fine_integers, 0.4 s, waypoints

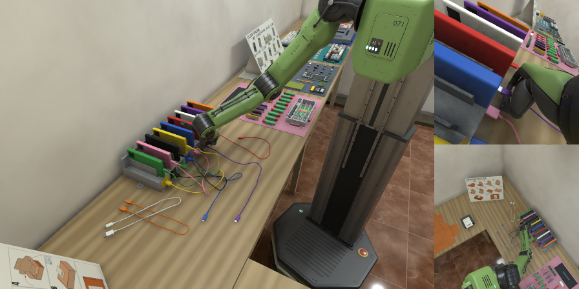R 371 -481 20, 13 -17 -98, -94 -35 -7, 3, tips 18 34 106, 18 58 107, 7 45 63, -10 43 56. Base. Camera 960 241 789, -52 -57 -63, -72 69 -2
37131,-48056,2050,25091,-17568,3215,314,1827,3373,10586,1832,5837,10731,665,4537,6266,-991,4293,5575,0,0,0

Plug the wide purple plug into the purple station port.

36833,-47971,1438,25093,-17573,3204,0,2110,4915,9782,2185,4331,9878,667,4535,6275,-990,4348,5519,1,-1,1
